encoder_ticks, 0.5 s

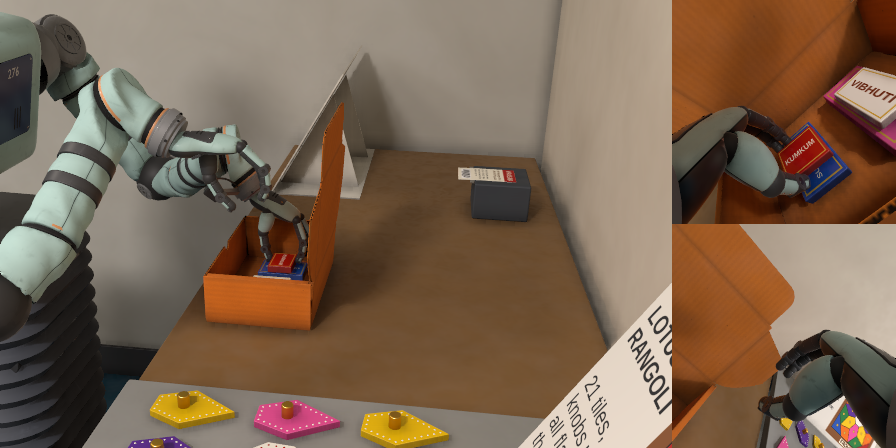R joints 50 35 -24 130 52 -123 90, 537 -144 212, 42 0 -91, 91 0 42, 35, tips 13 15 104, 18 63 105, 4 63 105. L joints 41 16 -28 105 40 -106 77, 545 68 31, 5 -9 -99, -100 0 -5, 37, tips 13 -14 105, 18 -63 105, 3 -64 105. Torso joints 194. Base. Camera 772 -1045 556, -12 92 -38, 99 13 2
2622,2450,1770,3526,2644,654,3076,35,13,15,104,18,63,105,4,63,105,2511,2228,1731,3242,2501,840,2925,37,13,-14,105,18,-63,105,3,-64,105,194,0,0,2048

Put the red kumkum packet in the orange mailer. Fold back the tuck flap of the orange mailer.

2622,2450,1770,3526,2644,654,3076,35,13,14,105,18,63,105,4,63,105,2512,2228,1732,3243,2502,838,2925,50,13,-6,105,18,-71,105,3,-71,105,194,0,0,2048
